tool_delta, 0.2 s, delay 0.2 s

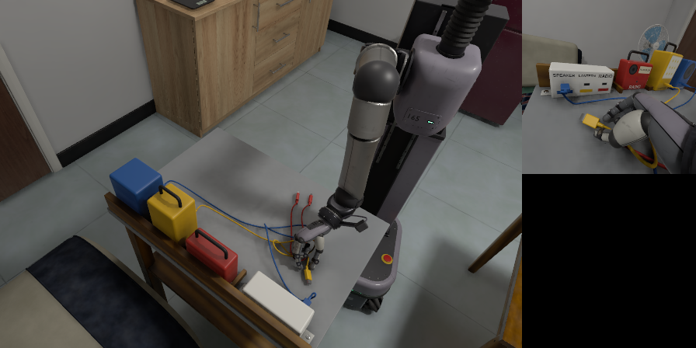R 166 774 418, -5 76 -65, -98 -15 -10, 8, tips 13 25 105, 13 53 105, 5 37 63, -8 34 55. Base. Camera 788, 5 73 68, 100 -7 0

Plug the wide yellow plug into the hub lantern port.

R500500501500500500492t499505500i500496500m500500499r500500500 B500500500
